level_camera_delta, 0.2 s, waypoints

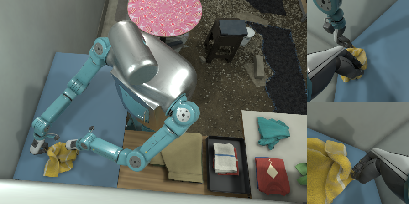R -615 1165 197, -3 100 -4, -62 -5 -78, 0, tips 15 31 124, 21 45 124, 4 45 125. L -428 1160 220, -10 100 -1, 99 10 5, 3, tips 15 -37 125, 21 -53 126, 4 -56 124. Base. Camera 1213, 2 92 40, 100 -2 0

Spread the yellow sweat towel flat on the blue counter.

R498488508497501502500t503530488i497482491m501491495 L500491500499498502497t505469486i497524489m501507497
